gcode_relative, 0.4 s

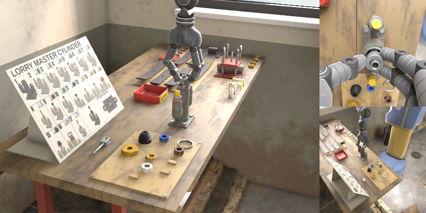R 727 -167 165, 0 -1 -100, -93 36 0, 19, tips 0 -21 176, 15 20 178, -15 20 178. Base. Camera 775 1106 629, 2 -91 -41, -100 -3 2

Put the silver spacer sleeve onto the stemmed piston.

G91 G1 X-0.3 Y-0.3 Z-1.7 A0.0 B0.0 C0.0 S3.7
